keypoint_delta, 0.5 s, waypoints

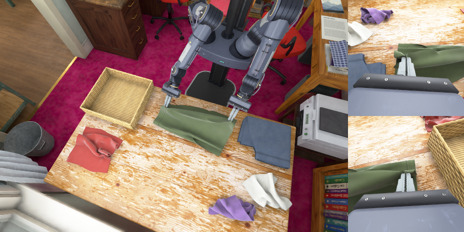R -86 957 514, -36 71 -60, -86 0 51, 3. L 283 885 380, -36 71 -61, -86 0 52, 2. Base. Camera 1837, -4 91 41, 100 4 0

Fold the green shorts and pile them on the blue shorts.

R521538532485479488493479483 L530556549495480481487480486 B500500500
